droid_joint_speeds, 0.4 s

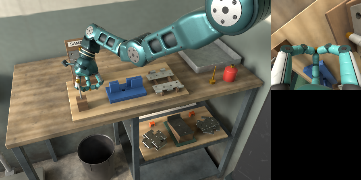R joints -9 45 44 40 -92 86, 585 153 37, 0 0 -100, 24 -97 0, 8, tips 0 -12 136, 11 7 136, -11 6 137. Torso joints 739. Base. Camera -194 428 698, 64 -42 -64, -56 -83 -2

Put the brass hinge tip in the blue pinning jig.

[0.00, 0.00, 0.05, 0.00, -0.04, 0.04, 1.00, 0.000, 0.000, 0.000, 0.000, 0.000, 0.000, 0.000, 0.000, 0.000, 0.099, 0.000, 0.000, 0.000]
